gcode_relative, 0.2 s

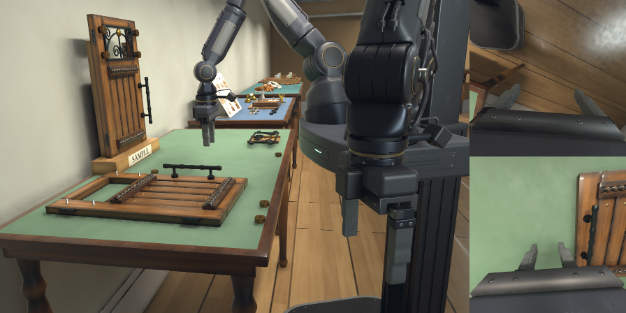R 428 -273 115, 0 0 -100, 39 92 0, 42. L 282 521 133, 0 0 -100, 0 100 0, 110. Base. Camera 517 934 385, -14 -96 -26, -99 15 -4

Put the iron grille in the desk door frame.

T1 G91 G1 X-28.0 Y-40.1 Z-1.3 A0.1 B0.0 C0.5 S41.7
